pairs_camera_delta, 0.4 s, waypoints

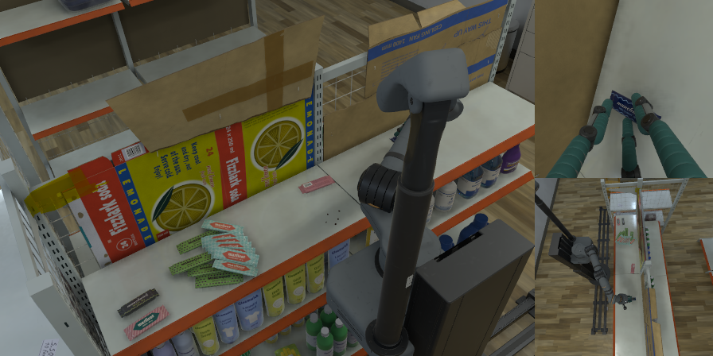R 495 -142 1799, -24 28 93, 97 8 23, 36. Base. Camera 1227, -7 -72 -69

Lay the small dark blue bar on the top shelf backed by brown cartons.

position x=+1 y=+20 z=+25 rotation rx=+0.1 ry=+0.3 rz=+0.0 grip=-1 | base forward=+0 left=+0 turn_left=+0.0
